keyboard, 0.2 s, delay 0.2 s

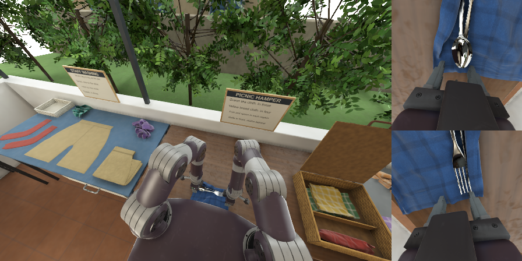R 212 947 236, 0 100 1, 31 -1 95, 56. L 2 947 319, 0 100 0, -30 0 -95, 57. Base. Head 15 48. Camera 961, 0 74 67, 100 0 0

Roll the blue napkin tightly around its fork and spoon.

R> d4 s2 L> a5 w2 x3
